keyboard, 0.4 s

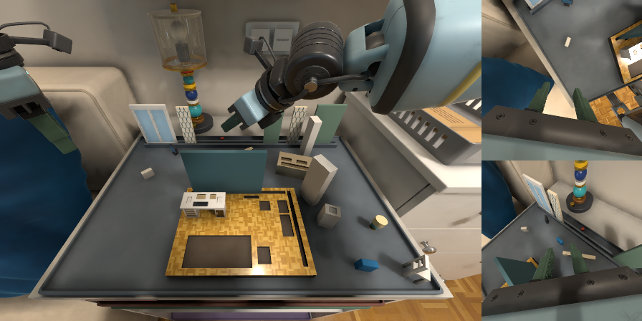R -19 222 345, -56 71 42, 60 0 80, 30. L -323 195 250, 1 100 1, 74 0 -68, 45. Base. Head 0 45. Camera 391, 0 71 71, 100 0 0

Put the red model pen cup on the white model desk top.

R> a26 f39 w82 k1 e33 l1
